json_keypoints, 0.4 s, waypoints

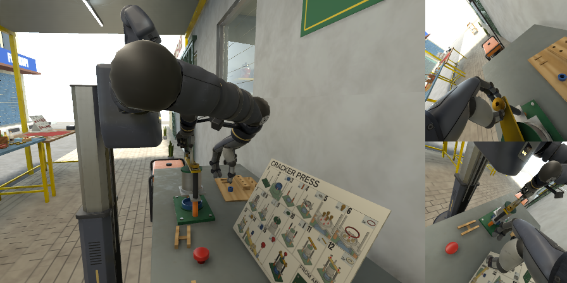R 319 -266 252, 0 0 -100, -39 92 0, 43, tips 14 18 124, 24 76 126, 6 76 125, -10 40 66, -21 39 60. L 251 116 232, 0 1 -100, 7 -100 -1, 24, tips 16 -27 124, 24 -67 125, 6 -67 125, -10 -42 56, -22 -42 51. Base. Camera 162 -871 466, 20 97 -17, 98 -20 1
{"right": {"points": [318.5, -265.7, 371.5, 330.9, -294.7, 251.6, 306.7, -237.0, 251.4], "thumb": [14.5, 18.0, 124.1], "index": [24.0, 75.5, 125.5], "middle": [6.4, 75.7, 125.1], "ring": [-9.6, 40.1, 65.6], "little": [-21.4, 39.1, 59.7]}, "left": {"points": [251.3, 114.8, 351.7, 252.6, 93.5, 231.5, 249.4, 137.8, 231.9], "thumb": [15.6, -27.4, 123.9], "index": [24.3, -67.1, 125.4], "middle": [6.0, -66.6, 125.3], "ring": [-9.7, -41.9, 56.5], "little": [-21.7, -41.8, 51.2]}, "base": [0.0, 0.0, 0.000]}

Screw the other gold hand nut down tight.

{"right": {"points": [317.6, -266.1, 371.5, 330.3, -295.4, 251.6, 305.8, -237.2, 251.4], "thumb": [14.6, 18.0, 124.1], "index": [23.9, 75.6, 125.5], "middle": [7.1, 76.4, 124.9], "ring": [-9.6, 40.1, 65.7], "little": [-20.8, 38.9, 59.2]}, "left": {"points": [250.7, 114.3, 353.2, 257.7, 89.0, 233.0, 243.2, 140.7, 233.3], "thumb": [16.3, -22.3, 124.0], "index": [23.5, -73.1, 125.6], "middle": [6.0, -72.2, 125.6], "ring": [-9.7, -41.0, 56.2], "little": [-21.7, -40.7, 51.2]}}
